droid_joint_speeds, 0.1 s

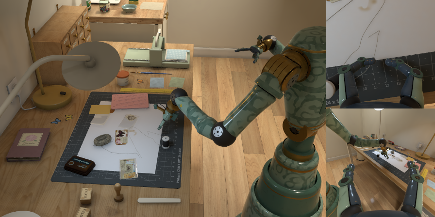R joints 21 27 -6 110 111 -79 23, 355 -65 245, -2 100 -7, 98 3 17, 83, tips 0 -50 96, 0 49 97. L joints 17 37 -9 94 20 -81 130, 426 351 31, 35 27 -90, 53 -85 -4, 13, tips 0 12 84, 0 -12 85. Torso joints 359. Camera -513 1136 940, 63 -54 -56, -65 -76 0

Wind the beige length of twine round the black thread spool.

[0.00, 0.00, 0.00, 0.00, 0.00, 0.00, 0.00, 0.00, 0.000, 0.000, 0.000, 0.000, 0.000, 0.000, 0.54, 0.01, -0.12, -0.85, 0.57, -0.06, -0.80, 0.84, 0.000, 0.000, 0.000, 0.000, 0.000, 0.000, 0.000]
